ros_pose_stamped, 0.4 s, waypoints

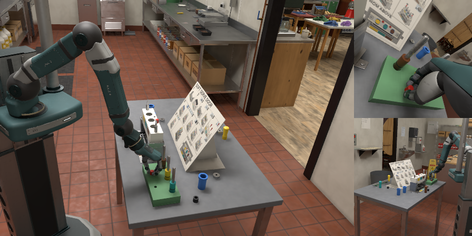R 476 283 903, 1 1 -100, 84 54 1, 8, tips 15 34 124, 21 58 125, 4 56 125. Base. Camera 1157 -431 1714, -55 68 -49, 75 65 7
pose: {position: {x: 0.4758, y: 0.2830, z: 0.9033}, orientation: {x: 0.481, y: 0.877, z: 0.004, w: 0.002}}
gripper: {position: 0.0077}
thumb: {thumb_x: 0.0151, thumb_y: 0.0341, thumb_z: 0.1243}
index: {index_x: 0.0213, index_y: 0.0579, index_z: 0.1253}
middle: {middle_x: 0.0041, middle_y: 0.0558, middle_z: 0.1252}
base: {forward: 0.0000, left: 0.0000, turn_left: 0.000}

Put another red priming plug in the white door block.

pose: {position: {x: 0.4758, y: 0.2830, z: 0.9233}, orientation: {x: 0.481, y: 0.877, z: 0.005, w: 0.004}}
gripper: {position: 0.0000}
thumb: {thumb_x: 0.0160, thumb_y: 0.0455, thumb_z: 0.1210}
index: {index_x: 0.0206, index_y: 0.0503, index_z: 0.1225}
middle: {middle_x: 0.0047, middle_y: 0.0529, middle_z: 0.1241}
base: {forward: -0.0005, left: 0.0000, turn_left: 0.001}
